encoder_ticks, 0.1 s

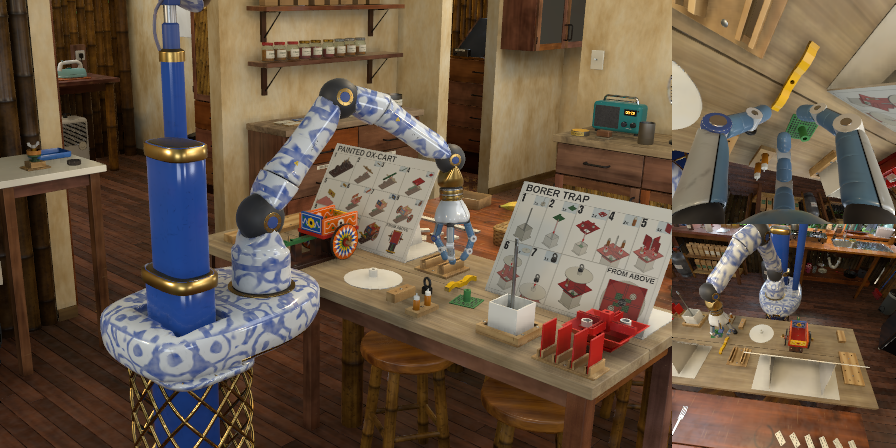R joints 6 34 -22 94 8 52 60, 515 -216 87, -1 -11 -99, 1 -99 11, 34, tips 0 -25 146, 22 13 146, -22 13 147. Torso joints 493. Base. Camera -1076 -1417 751, 67 69 -28, 72 -70 1
2120,2437,1794,3113,2139,2643,2727,34,0,-25,146,22,13,146,-22,13,147,493,0,0,2048

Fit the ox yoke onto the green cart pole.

2127,2451,1797,3116,2143,2622,2720,34,0,-25,146,21,13,146,-22,13,147,493,0,0,2048
